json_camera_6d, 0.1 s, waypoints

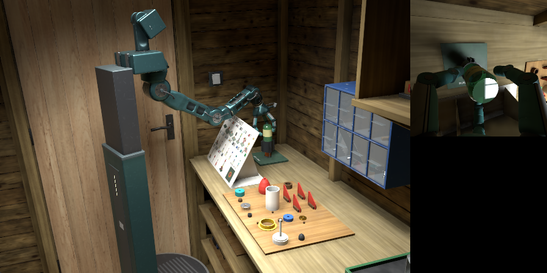R 345 -31 2085, 32 94 6, -29 16 -94, 64, tips 0 -40 152, 35 20 152, -35 20 153. Base. Camera 1627, -5 -95 -32
{"arm": {"position": [0.345, -0.031, 2.085], "rotation": [0.901, -0.285, -0.328, -0.292, 0.161, -0.943], "gripper": 0.064, "thumb": [0.000, -0.040, 0.152], "index": [0.035, 0.020, 0.152], "middle": [-0.035, 0.020, 0.153]}, "base": [0.000, 0.000, 0.000]}

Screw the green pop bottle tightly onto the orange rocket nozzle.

{"arm": {"position": [0.345, -0.031, 2.084], "rotation": [0.877, -0.451, 0.168, 0.253, 0.135, -0.958], "gripper": 0.066, "thumb": [0.000, -0.039, 0.152], "index": [0.035, 0.020, 0.152], "middle": [-0.036, 0.021, 0.152]}, "base": [0.000, 0.000, 0.000]}
